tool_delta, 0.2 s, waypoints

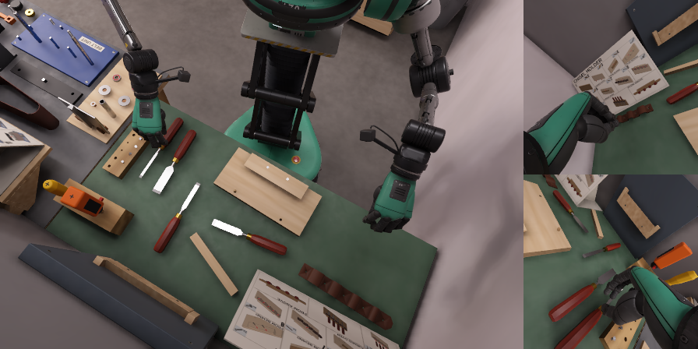R -258 820 401, 0 100 0, -2 0 -100, 15, tips 15 32 124, 24 62 126, 6 62 125, -10 40 66, -21 39 59. L 278 707 139, -8 97 -24, 32 26 91, 0, tips 13 -49 121, 22 -49 125, 3 -49 124, -13 -51 122, -28 -53 110. Base. Camera 1732, 3 94 33, 100 -4 0

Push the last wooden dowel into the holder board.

R452472500500500500499t500500500i500500500m500500500l500500500 L500500500t507470480i497521488m502510494r500499500
